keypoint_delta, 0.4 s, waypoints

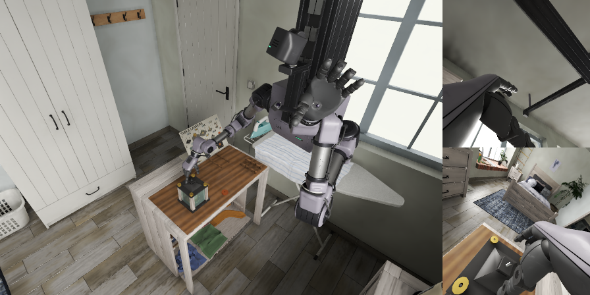R -184 1079 1108, 1 100 -1, -69 0 -72, 64, tips 15 -8 124, 25 99 126, 5 43 74, -11 40 66, -27 38 59. L 171 195 415, -43 -25 -87, -40 92 -7, 96, tips 15 12 123, 26 -105 124, 5 -106 125, -16 -106 122, -40 -102 103. Base. Camera 1322, 0 61 79, 100 0 0

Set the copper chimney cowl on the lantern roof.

R540480520495500473505500527t500518491i499488497m500500500r500500499l500500500 L499500500 B500500500
